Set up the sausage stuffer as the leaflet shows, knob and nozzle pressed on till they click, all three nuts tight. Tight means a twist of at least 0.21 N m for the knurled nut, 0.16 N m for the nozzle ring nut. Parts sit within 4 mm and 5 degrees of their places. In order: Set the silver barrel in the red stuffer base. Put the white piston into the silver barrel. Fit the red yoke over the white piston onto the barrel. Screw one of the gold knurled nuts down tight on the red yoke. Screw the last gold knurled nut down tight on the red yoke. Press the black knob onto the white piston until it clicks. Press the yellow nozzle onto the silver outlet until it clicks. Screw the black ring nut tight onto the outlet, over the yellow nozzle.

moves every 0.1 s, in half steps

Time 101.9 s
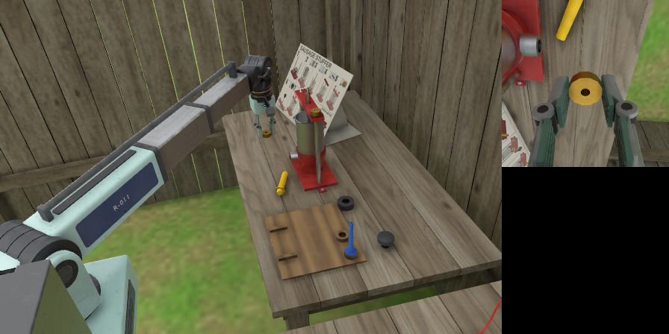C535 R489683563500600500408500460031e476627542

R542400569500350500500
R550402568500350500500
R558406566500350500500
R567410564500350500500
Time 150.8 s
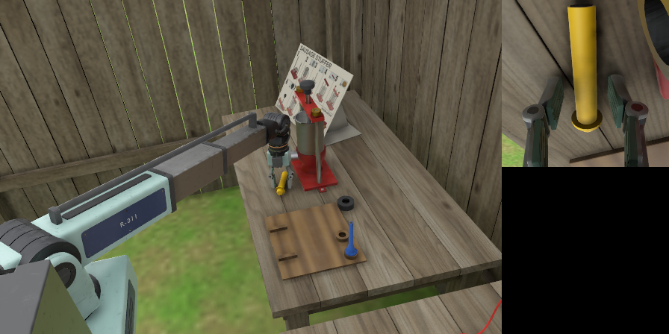C535 R497730548499600492598500480044e484668533

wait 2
R500500500500500500460
R500500500500500500460
R500500500500500500460
hold
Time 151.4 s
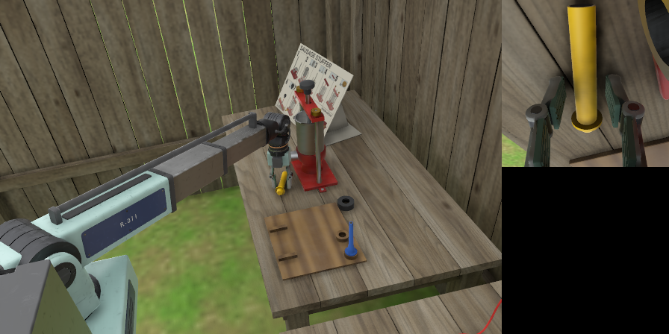C535 R497730548499600492598500480031e484669533

R500500500500500500469
hold
R500492500
R500478500
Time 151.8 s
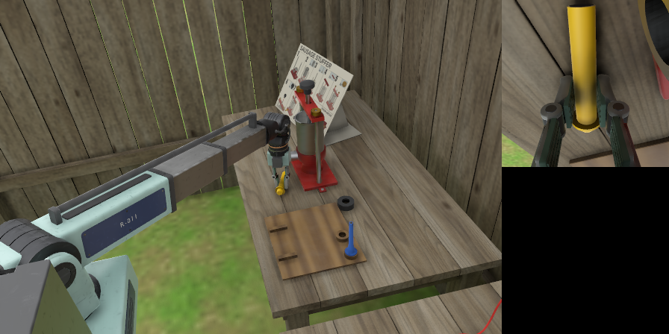C535 R497730548499600492598500480020e484668533

R495462504501490502500
R486450508503470503500
R474448516504438505500
R465454520505406506500
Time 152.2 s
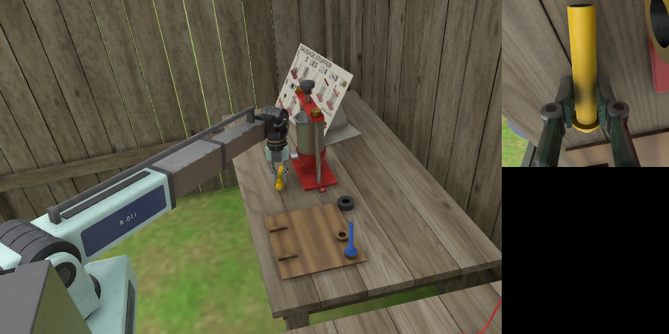C535 R495724549498600492600501492020e482663533

R459462525505380506500
R454472526507364505500
R453474530507358505500
R454476532507354505500
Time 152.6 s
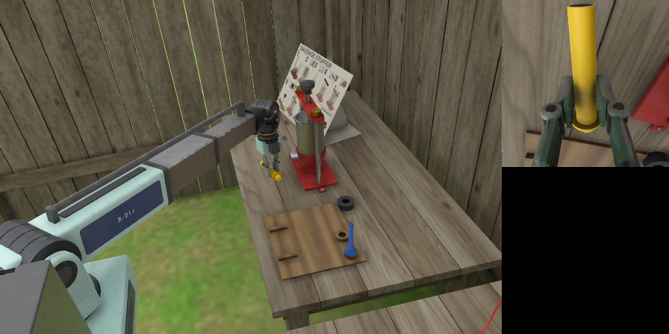C535 R488718553500600495583503555020e476658535

R462478536505356503500
R475478539507356502500
R499480540506366501500
R529484536504378499500
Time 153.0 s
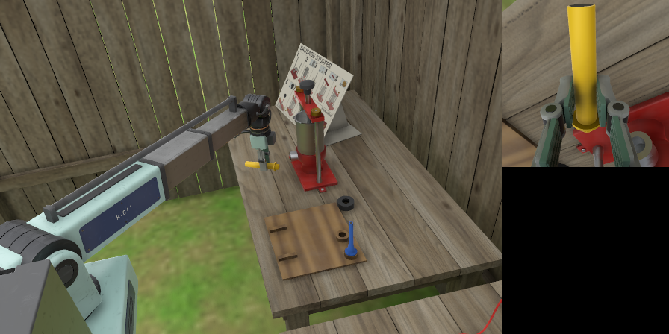C535 R484715559501600499523501597020e471655538

R547490529503406500500
R552496520502442499500
R543498512
hold
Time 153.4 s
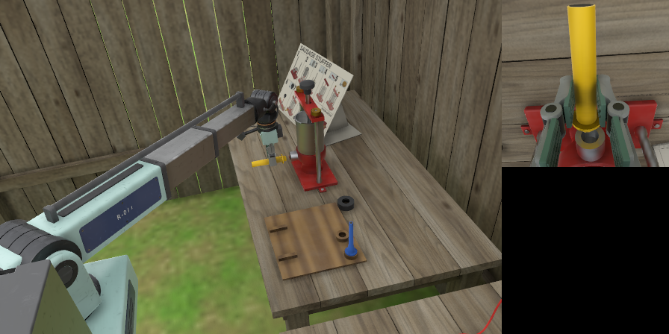C535 R491714563501600500483500599020e477654541

hold
R504500502500498500500
hold
hold
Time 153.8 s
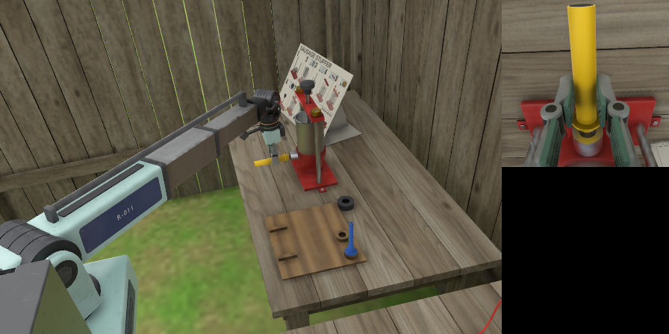C535 R492714563502600500481500598020e479654542

hold
R503498500
R506498501
R511498501
R517500502
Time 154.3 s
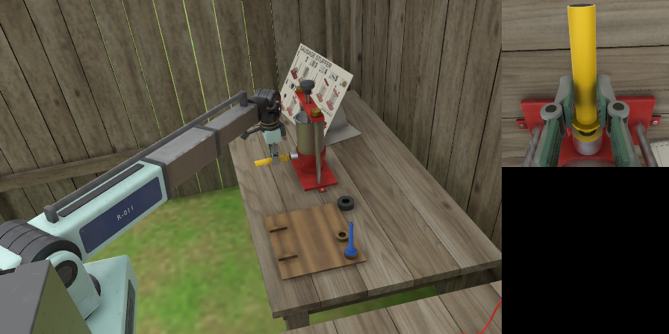C535 R493713563502600500481500598020e479654542

R515500503
hold
hold
hold
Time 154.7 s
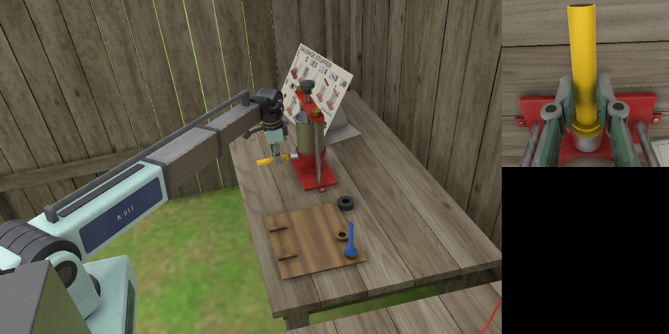C535 R494714563501600500481500598020e481654542

R508500501
R513500503
R518500503
R524500504
R527500504
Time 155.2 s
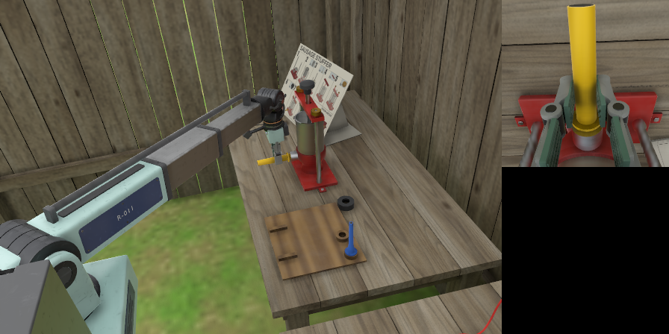C535 R495713564501600500481500598020e482654543

R528500506
R531500506
R532502508
hold
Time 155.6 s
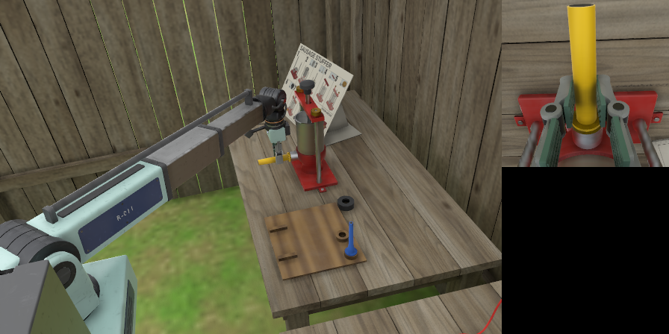C535 R496713564499600500481500598020e484654543

hold
R522502505
R513502503
R506502501
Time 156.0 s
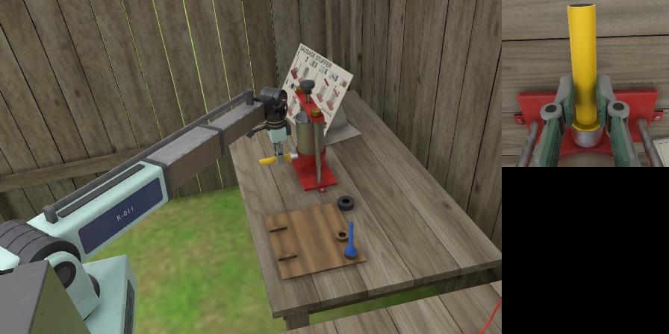C535 R497713564500600500481500598020e484654543

R500502500
hold
hold
hold
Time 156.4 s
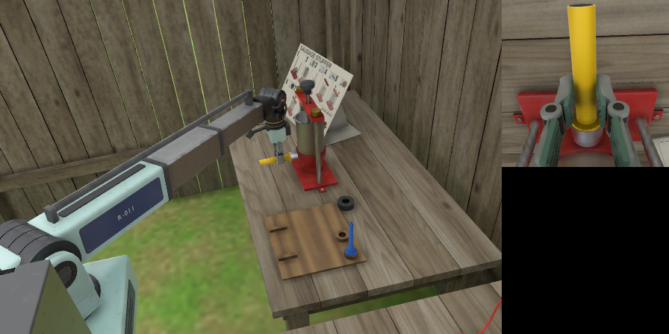C535 R497714564501600500481500598020e483654543

R500500497
R499500498
hold
R496500498
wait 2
R499500498
R500500500500500500520
hold
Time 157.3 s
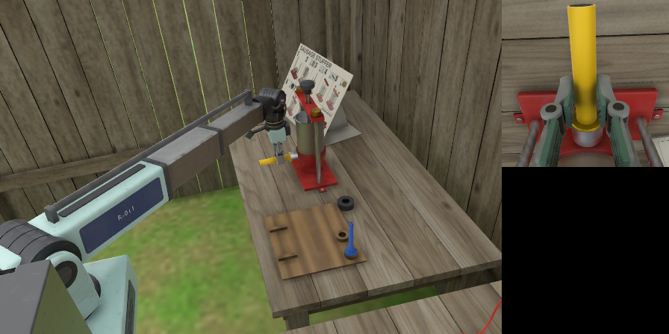C535 R497714564502600500481500598020e483654543

hold
hold
hold
hold
R500484500
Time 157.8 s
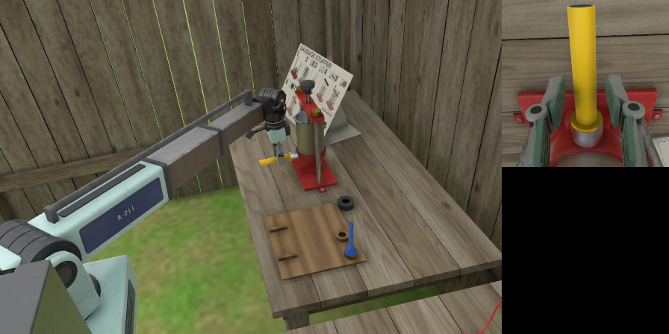C535 R497714564502600500481500598040e483654543

R502468499
R499446496500502500500
R497432487502506499500
R493440462503516497500
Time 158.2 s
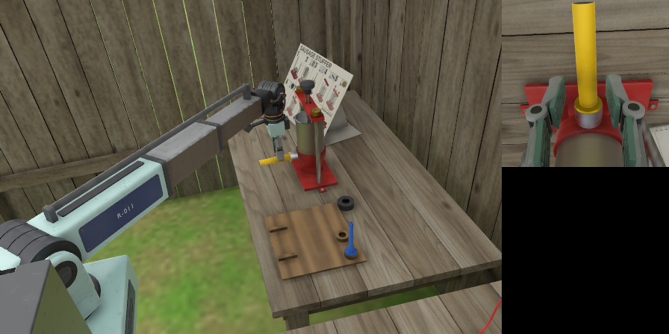C535 R496706563502600501482500598040e482648542

R487458436509530495536
R484488410518556493500
R486510393527582491500
R496522390533598494500
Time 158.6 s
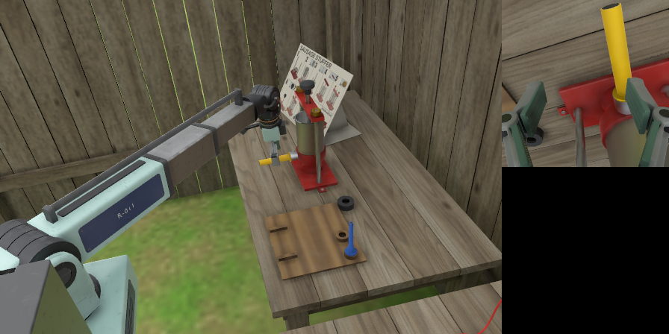C535 R494703550507599509512491599076e478645527

R516524395537604495500
R542520405543608499500
R565514412547612504500
R587510420553614509500
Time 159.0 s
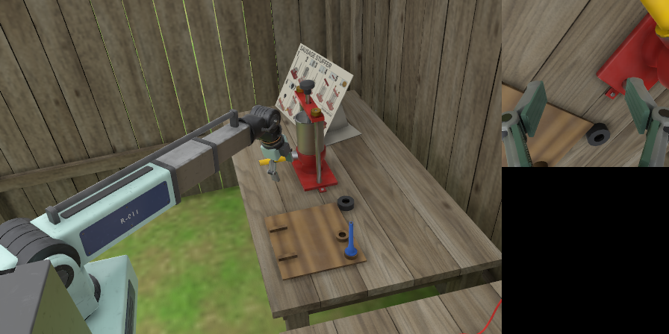C535 R501706535517596524563471572076e475649504

R603506427558616515500
R612502438562616519500
R620498445564614525500
R622498451568612530500
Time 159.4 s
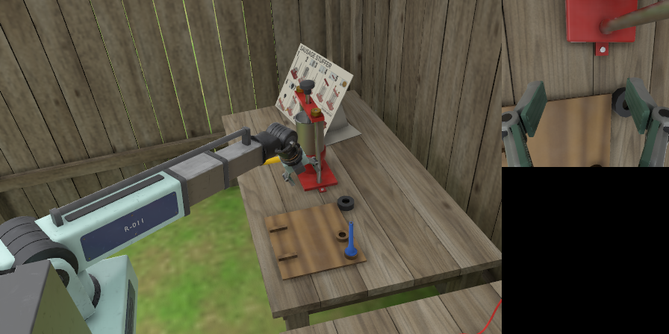C535 R518707526527587541593466512076e483653487

R624500454572606535500
R626506455570596536500
R624514456563584534500
R609526466548562528500
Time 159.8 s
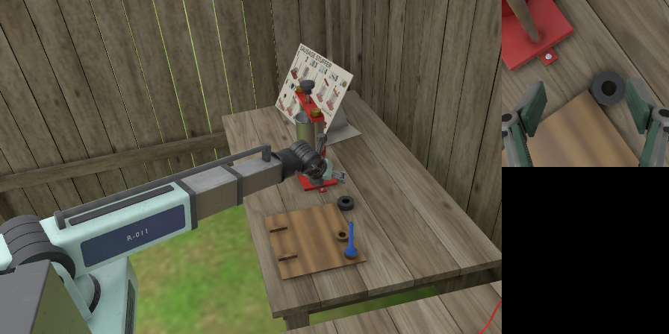C535 R537708519536576554589489456076e495659474

R586536477532540518500
R557546488518520509500
R533544496
R513532500
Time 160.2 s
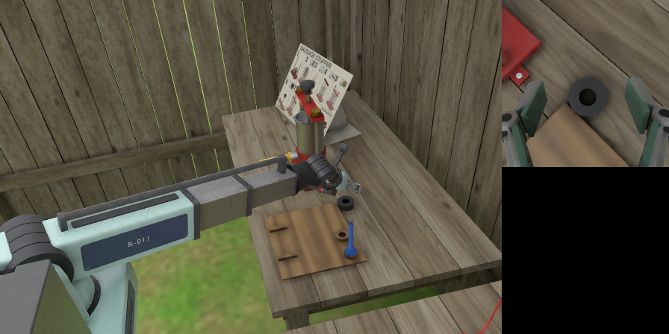C535 R546714517539572558583500444076e504667470

hold
R500508500
hold
hold
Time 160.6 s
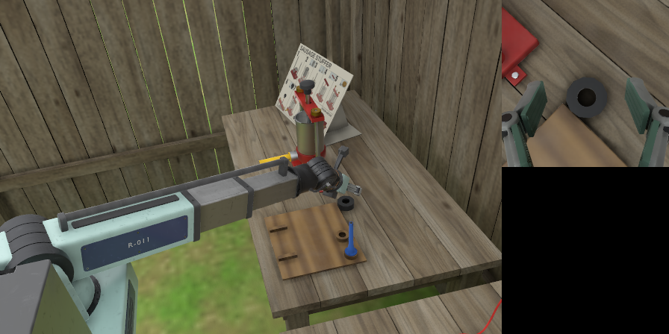C535 R546716517539572558583500444076e504669470

hold
R505514506500506500500
R510532512500512500500
R513556516500518500500
R511572514500520500500
